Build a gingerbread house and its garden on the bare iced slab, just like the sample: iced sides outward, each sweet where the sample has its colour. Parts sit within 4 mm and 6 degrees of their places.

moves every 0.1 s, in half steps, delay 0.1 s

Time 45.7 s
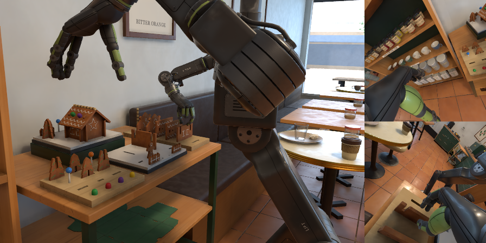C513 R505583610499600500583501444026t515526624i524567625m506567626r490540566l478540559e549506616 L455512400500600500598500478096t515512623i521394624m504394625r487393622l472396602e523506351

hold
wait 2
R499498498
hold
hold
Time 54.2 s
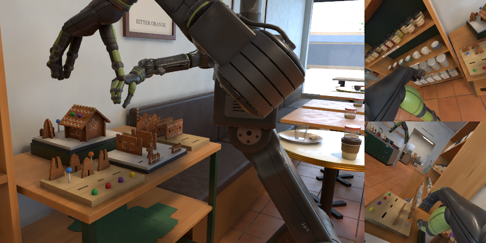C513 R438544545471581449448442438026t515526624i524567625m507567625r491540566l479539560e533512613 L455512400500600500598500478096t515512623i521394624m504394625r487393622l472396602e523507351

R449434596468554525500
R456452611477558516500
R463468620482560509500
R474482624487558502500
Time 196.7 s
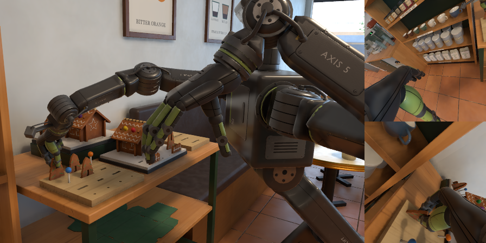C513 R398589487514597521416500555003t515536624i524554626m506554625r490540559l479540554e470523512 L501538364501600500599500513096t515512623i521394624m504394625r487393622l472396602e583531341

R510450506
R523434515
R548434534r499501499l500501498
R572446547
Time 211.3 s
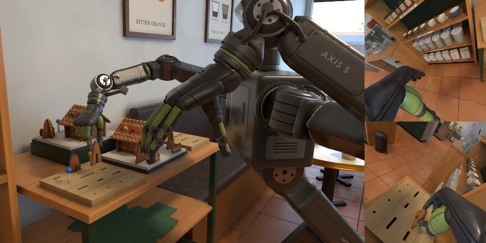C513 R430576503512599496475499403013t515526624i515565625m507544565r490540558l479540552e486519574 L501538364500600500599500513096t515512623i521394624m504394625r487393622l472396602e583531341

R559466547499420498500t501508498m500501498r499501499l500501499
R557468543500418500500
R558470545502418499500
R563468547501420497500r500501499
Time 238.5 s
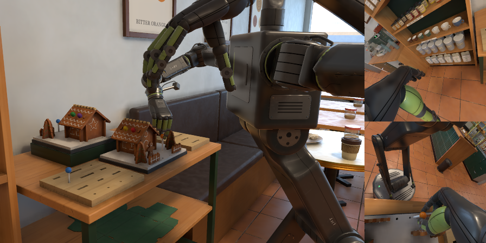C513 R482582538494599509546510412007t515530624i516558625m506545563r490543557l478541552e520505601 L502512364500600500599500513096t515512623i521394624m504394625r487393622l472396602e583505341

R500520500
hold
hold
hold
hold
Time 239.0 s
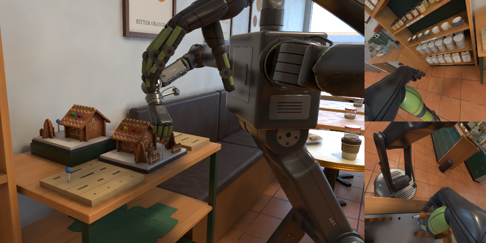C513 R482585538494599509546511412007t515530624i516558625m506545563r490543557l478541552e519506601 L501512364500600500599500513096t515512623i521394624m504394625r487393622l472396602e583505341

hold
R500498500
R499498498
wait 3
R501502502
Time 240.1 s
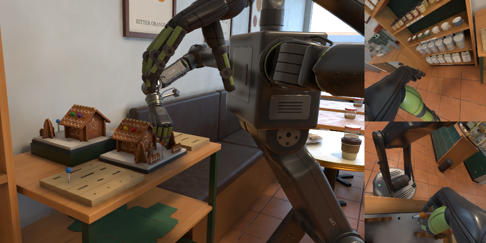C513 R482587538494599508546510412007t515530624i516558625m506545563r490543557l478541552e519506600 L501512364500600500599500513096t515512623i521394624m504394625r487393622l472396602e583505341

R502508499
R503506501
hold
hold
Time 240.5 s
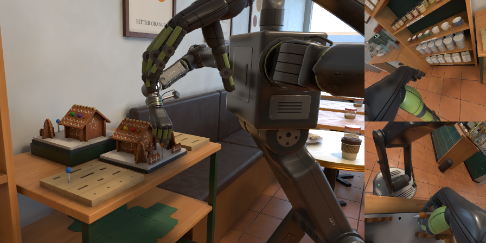C513 R482588538494599508546510412007t515530624i516558625m506545563r490543557l478541552e518506600 L501512364500600500599500513096t515512623i521394624m504394625r487393622l472396602e583505341

R500502500497500499500
R498506501
R498506501
R501504502499500498500
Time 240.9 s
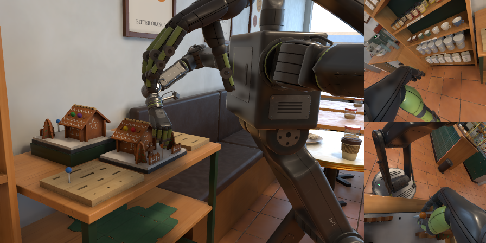C513 R482589538494600507546509412007t515530624i516558625m506545563r490543557l478541552e518506600 L501512364500600500599500513096t515512623i521394624m504394625r487393622l472396602e583505341

R501504502
hold
R500502500498500501500
hold
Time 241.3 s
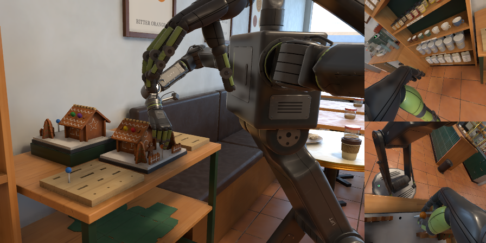C513 R482590538495600506546508412007t515530624i516558625m506545563r490543557l478541552e518507600 L502512364500600500599500513096t515512623i521394624m504394625r487393622l472396602e583505341

R501500502
hold
Rt500501500i500502500l501500500
Rt500500499
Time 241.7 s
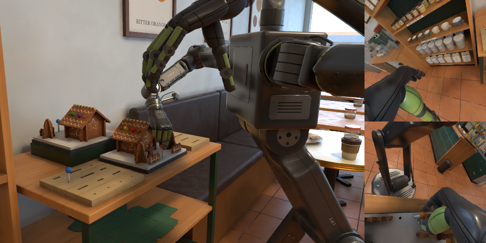C513 R482590538495600506546508411007t515530624i516559625m506545563r490543557l479541552e518507600 L501512364500600500599500513096t515512623i521394624m504394625r487393622l472396602e583505341

Rt500501500
Rt500501500i499502500
hold
hold
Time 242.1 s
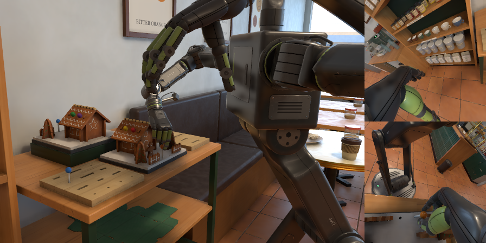C513 R482590538495600506546508411009t515530624i515562626m506545563r490543557l479541552e518507600 L501512364500600500599500513096t515512623i521394624m504394625r487393622l472396602e583505341

Ri500502500
hold
Ri500502500
Rt500499500i501502500
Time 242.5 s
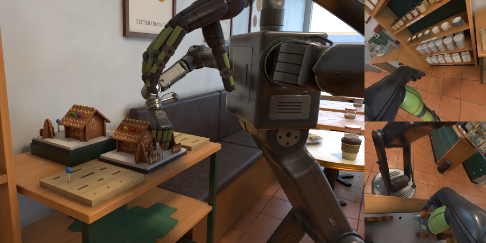C513 R482590538495600506546508411009t516530624i515564626m506545563r490543557l479541552e518507600 L501512364500600500599500513096t515512623i521394624m504394625r487393622l472396602e583505341

Ri501502500
Ri501502500
Ri501502500
Ri501502500
Ri501502500
Ri501502500
R499498503i501502500
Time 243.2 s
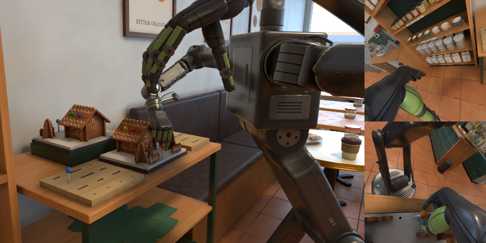C513 R482590538495600506546508411012t515529624i518568626m506545563r490543557l479541552e518507600 L501512364500600500599500513096t515512623i521394624m504394625r487393622l472396602e583505341

R497498504i501502500
R499494503i501502500
R501490502i501502500
R501486502i501502500
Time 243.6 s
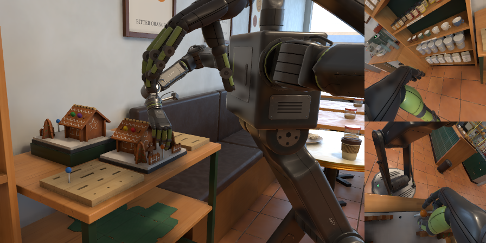C513 R481589539495600506546508411013t515529624i519570626m506545563r490543557l479541552e518507600 L501512364500600500599500513096t515512623i521394624m504394625r487393622l472396602e583505341

R500482500i501502500
R500478500i501502500
R501476502502500499500i501502500
R503484501i501502500
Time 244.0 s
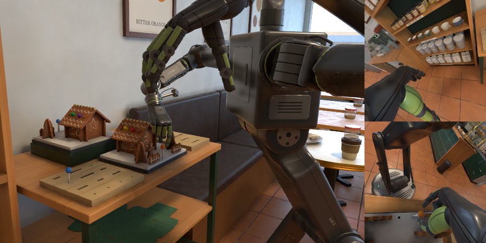C513 R481585539495600506546508411015t515529624i520573626m506545563r490543557l479541552e520506601 L501512364500600500599500513096t515512623i521394624m504394625r487393622l472396602e583505341

Ri501502500
Ri500502500
Ri500502500
R497496499t500491501i495499500m500499508r500499506l501498507
R482484491r500498506
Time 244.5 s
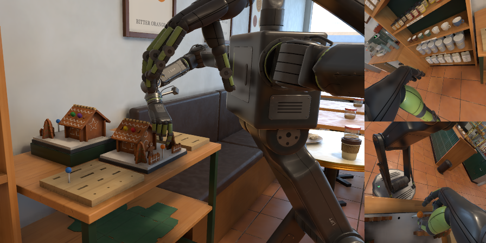C513 R482584539495600507546508412016t515529624i520575626m506545563r490543557l479541552e520506601 L501512364500600500599500513096t515512623i521394624m504394625r487393622l472396602e583505341

R461472479498502501500m500500508
R431470463498508501500t500497500i498499500m500500505r500500502l499500502
R408474449499514498500r500500502l500500501
R399480438497518499500m500499502l500500501
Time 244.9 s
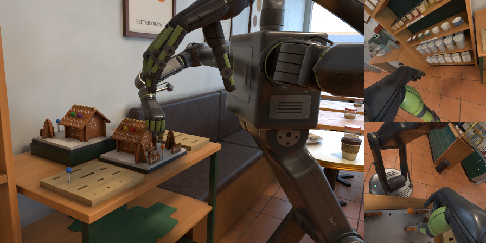C513 R470579533495600506542507410023t515521625i515574626m506544573r490541563l479539559e508503595 L502512364500600500599500513096t515512623i521394624m504394625r487393622l472396602e583505341

R396484433496522500500r500500502e419486444
R398488432496524500500r500500502
R399492429497526499500r500499501
R402496428497526499500r500499501
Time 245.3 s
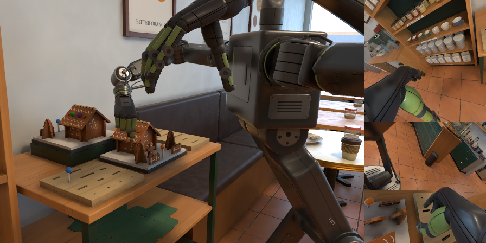C513 R447576518498600504526504404023t515521625i515574626m506543574r490541566l479539560e490502581 L501512364500600500599500513096t515512623i521394624m504394625r487393622l472396602e583505341

R405498424496526502500
R406502421496526502500
R409504420496526502500
R417510416496522502500
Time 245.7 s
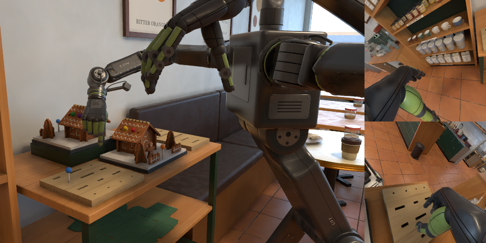C513 R425576500499600502507502400023t515521625i515574626m506543574r490540566l479539560e477505562 L501512364501600500599500513096t515512623i521394624m504394625r487393622l472396602e583505341

R426516418496518502500
R449528427498514501500
R472536443499508503500
R490538467499504503500
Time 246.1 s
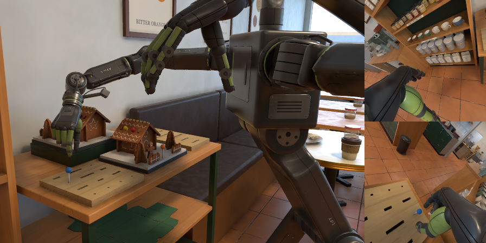C513 R411581483500600500495500400023t515521625i515574626m506543574r490540566l479539560e470512543 L501512364501600500599499513096t515512623i521394624m504394625r487393622l472396602e583505341

R502534490
R504520500
hold
hold
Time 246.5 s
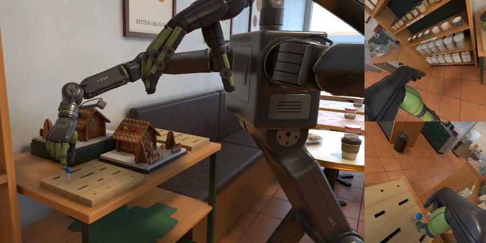C513 R411587480499600500494500400023t515521625i515574626m506543574r490540566l479539560e470515541 L501512364500600500599500513096t515512623i521394624m504394625r487393622l472396602e583505341

hold
R502498504
hold
R503498505
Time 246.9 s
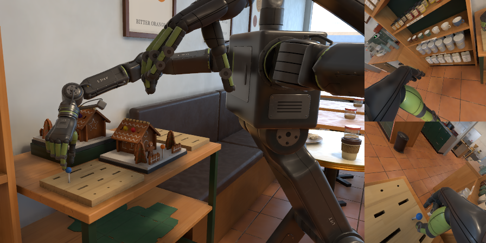C513 R411587480498600500494500400023t515521625i515574626m506543574r490540566l479539560e470515541 L501512364500600500599500513096t515512623i521394624m504394625r487393622l472396602e583505341

R504498507
hold
hold
hold
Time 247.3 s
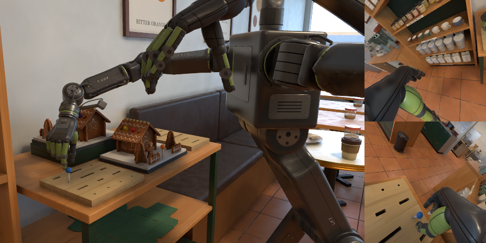C513 R411587480498600500494500400023t515521625i515574626m506543574r490540566l479539560e470515541 L501512364501600500599500513096t515512623i521394624m504394625r487393622l472396602e583505341

R502508499t500506500i500494500
R501516497502500499500
R502518499t500506500i500494500
R501516502t500505500i500493500
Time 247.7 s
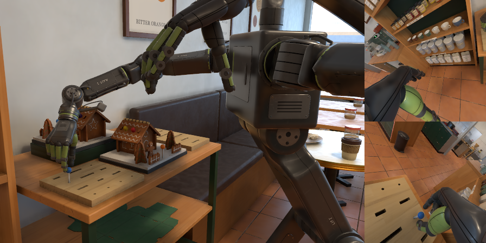C513 R411590480499600501494501400015t515526625i515568626m506543574r490540566l479539560e470517539 L501512364500600500599500513096t515512623i521394624m504394625r487393622l472396602e583505341

Rt499505500i500494500
Rt499505500i500493500
Rt500505500i501493500
Rt500505500i501493500
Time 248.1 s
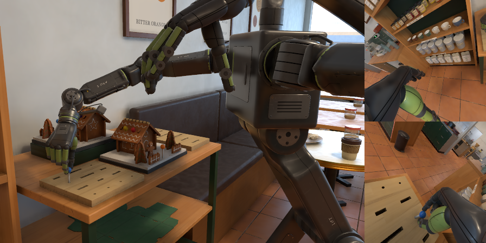C513 R411591480499600501494501400007t515530625i515562626m506543574r490540566l479539560e470517539 L501512364501600500599500513096t515512623i521394624m504394625r487393622l472396602e583505341

Rt501505498i501495498
Rt501509497i501492497m500500497r500500497l500500498
hold
Rt501511497i501490497m500500497r500500497l501500497
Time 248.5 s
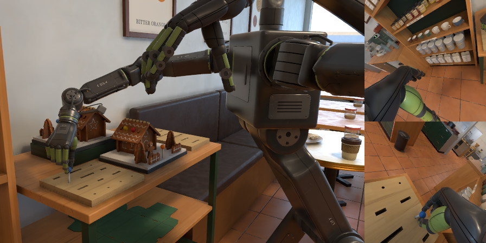C513 R411591480499600501494501400006t515531624i516560626m506544572r490540564l479539558e470517539 L501512364500600500599500513096t515512623i521394624m504394625r487393622l472396602e583505341

Rm500500497r500500497l501500497
R503498501m500500497r500500497
hold
R504498498m500500497r500500497l500500498
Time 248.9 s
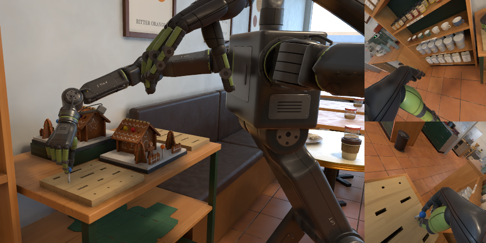C513 R411591480499600501494501400006t515531624i515560626m507544569r491540561l479539555e470517539 L501512364500600500599500513096t515512623i521394624m504394625r487393622l472396602e583505341

hold
hold
Rm500500497r499501498l500501498
hold
R503492501
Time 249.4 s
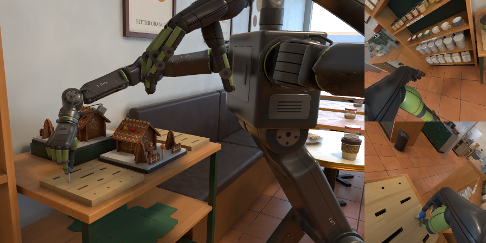C513 R411591479499600501494501400006t515531624i515560626m507544566r490540558l479540553e470517539 L501512364500600500599500513096t515512623i521394624m504394625r487393622l472396602e583505341

R503480501m500501498r500502499l500501499
R502468504
R503460505
R504458503
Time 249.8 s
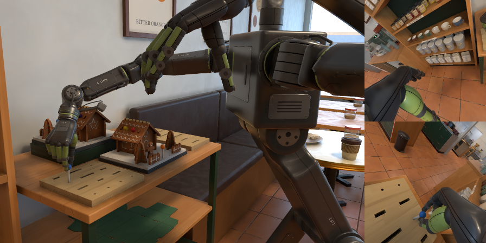C513 R411587479499600501494501400006t515531624i515560626m507545563r490542557l478541552e470514541 L501512364501600500599500513096t515512623i521394624m504394625r487393622l472396602e583505341

R502462504
R502474504
R504488503
R503496501
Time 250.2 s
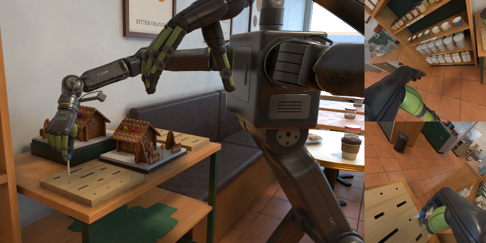C513 R411580479499600501494501400006t515531624i515560626m507545563r490542557l478541552e470510542 L501512364500600500599500513096t515512623i521394624m504394625r487393622l472396602e583505341

R501498502
hold
R508486507
R520464517500498500500
R539448539500488500500e513456554 Le500502500
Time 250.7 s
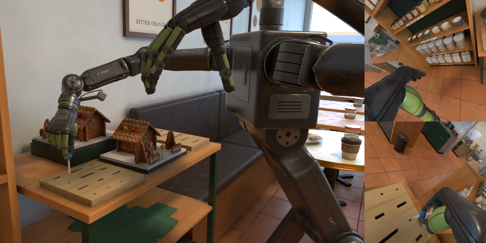C513 R412578480499600501494501400006t515531624i515560626m507545563r490542557l478541552e471508546 L501512364501600500599499513096t515512623i521394624m504394625r487393622l472396602e583505341

R566446561500474500500
R584452577501460502500
R592460584501450502500
R596468587500442500500
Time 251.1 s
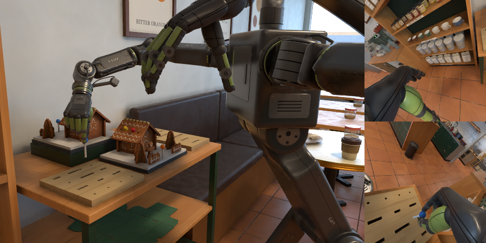C513 R427567493497600501517501401006t515531624i515560626m507545563r490542557l478541552e478499564 L501512364500600500599500513096t515512623i521394624m504394625r487393622l472396602e583505341

R596476587502438499500
R596484587502434499500
R597490588502430499500
R598496590502430499500
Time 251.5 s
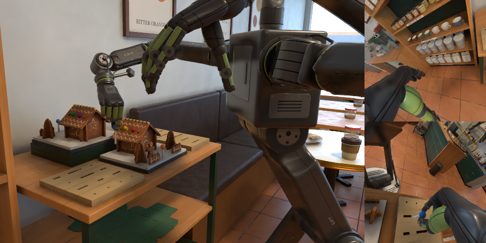C513 R448563512496600500560503420006t515531624i515560626m507545563r490542557l478541552e487498578 L501512364500600500599500513096t515512623i521394624m504394625r487393622l472396602e583505341

R598502590502432499500
R597510588502434499500
R596518587503438501500e556502546
R592530584503444501500
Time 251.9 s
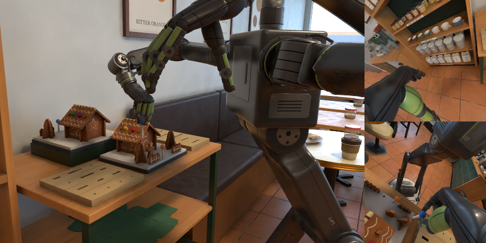C513 R469565531494600499591505459006t515531624i515560626m507545563r490542557l478541552e499499589 L501512364501600500599499513096t515512623i521394624m504394625r487393622l472396602e583506341

R587544578502450499500
R569556564502460499500
R549566545502474499500
R528562524502486499500
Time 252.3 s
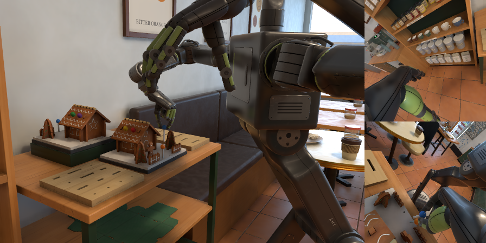C513 R486575546494600499599506492006t515531624i515560626m507545563r490542557l478541552e510504596 L502512364500600500599500513096t515512623i521394624m504394625r487393622l472396602e582506341

R512550510
R502530504
R501512502
hold
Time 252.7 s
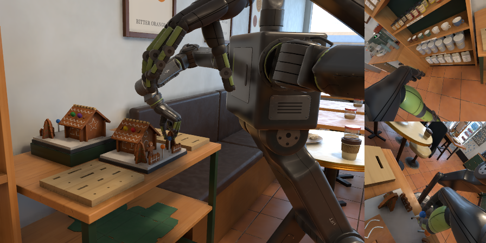C513 R488585548494600499600506496006t515531624i515560626m507545563r490542557l478541552e510506596 L501512364500600500599500513096t515512623i521394624m504394625r487393622l472396602e582506341

hold
R500500500499498498500
R497504499494498492500
R497506499490498489500
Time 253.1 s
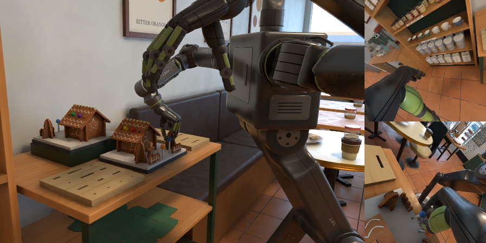C513 R488586548497600497600503496006t515531624i515560626m507545563r490542557l478541552e509506596 L502512364500600500599500513096t515512623i521394624m504394625r487393622l472396602e582506341

R498508501492500493500t502510498
R500508500
R500506500
R500506500
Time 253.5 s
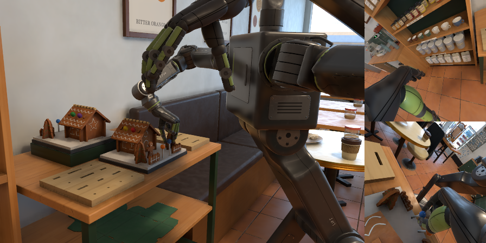C513 R488587548500600494600500496006t515531625i515560626m507545563r490542557l478541552e508507595 L501512364500600500599500513096t515512623i521394624m504394625r487393622l472396602e582506341

hold
R501498502
R501494502
hold
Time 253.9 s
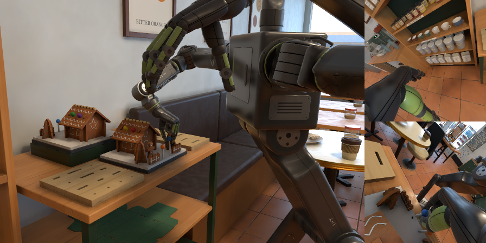C513 R488587548500600494600500496000t516535624i516556625m507545563r490542557l478541552e508507595 L501512364500600500599500513096t515512623i521394624m504394625r487393622l472396602e582506341

Rt500507498
hold
hold
hold
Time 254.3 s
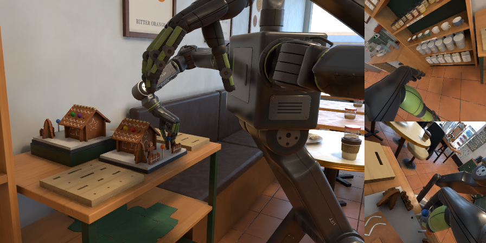C513 R488587548500600494600500496000t516535624i516556625m507545563r490542557l478541552e508507595 L501512364500600500599500513096t515512623i521394624m504394625r487393622l472396602e582506341

R502494499
R502490499
R500496500504500505500
R500506500507500510500
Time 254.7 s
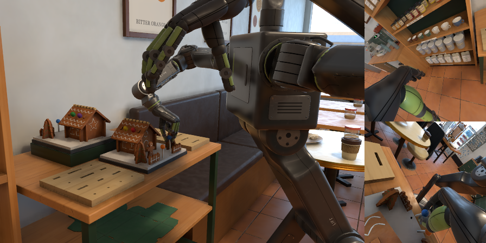C513 R488586548499600495600501496000t516535624i516556625m507545563r490542557l478541552e508507595 L501512364500600500599500513096t515512623i521394624m504394625r487393622l472396602e582506341

R500510500508500512500
R501510502507502510500
R501510502504502507500
R502510499502500504500
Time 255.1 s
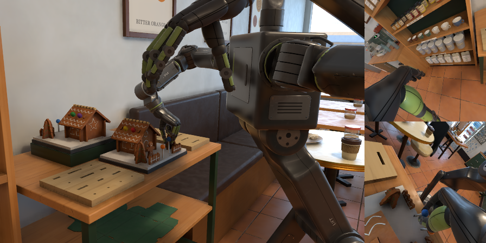C513 R487589548491600500600509496000t516535624i516556625m507545563r490542557l478541552e508507596 L501512364500600500599500513096t515512623i521394624m504394625r487393622l472396602e582506341

R501508502
R501504502
hold
hold
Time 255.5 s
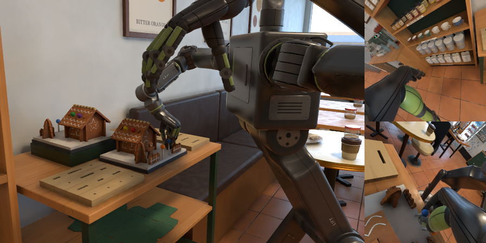C513 R487590548491600501600509496000t516535624i516556625m507545563r490542557l478541552e508508595 L501512364500600500599500513096t515512623i521394624m504394625r487393622l472396602e582506341

R500504500
R497508499499500498500
R497508499
R500506500501500497500
R500504500
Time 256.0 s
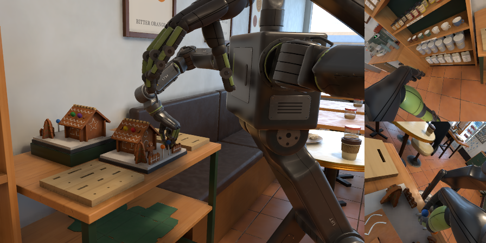C513 R487592548492600500600508496000t516535624i516556625m507545563r490542557l478541552e506508594 L501512364500600500599500513096t515512623i521394624m504394625r487393622l472396602e582506341

R500502500
hold
hold
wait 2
R498500501
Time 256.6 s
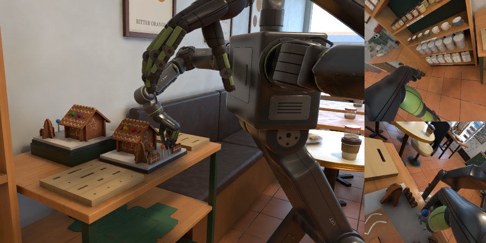C513 R487593548493600501600507496000t516535624i516556625m507545563r490542557l478541552e506508594 L501512364500600500599500513096t515512623i521394624m504394625r487393622l472396602e582506341

hold
hold
hold
hold
R502500499
